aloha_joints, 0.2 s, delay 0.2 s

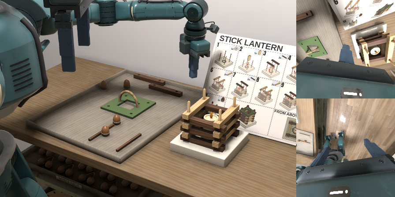R joints 158 55 -114 102 -45 115 -131, 312 -279 507, 0 0 -100, 0 -100 0, 110. L joints 74 57 -68 78 80 -97 49, 517 404 178, -1 1 -100, 51 -86 -1, 0. Torso joints 442. Base. Camera 500 -1050 799, -8 89 -44, 100 8 -1
[1.300, 0.994, -1.190, 1.356, 1.391, -1.697, 0.856, 0.00, 2.765, 0.956, -1.982, 1.782, -0.786, 2.009, -2.278, 1.00, 0.442, 0.000, 0.000, 0.000]

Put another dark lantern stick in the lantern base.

[1.206, 1.208, -1.194, 1.387, 1.434, -1.589, 0.410, 0.00, 2.764, 0.959, -1.983, 1.788, -0.788, 2.005, -2.276, 1.00, 0.444, 0.000, 0.000, 0.000]
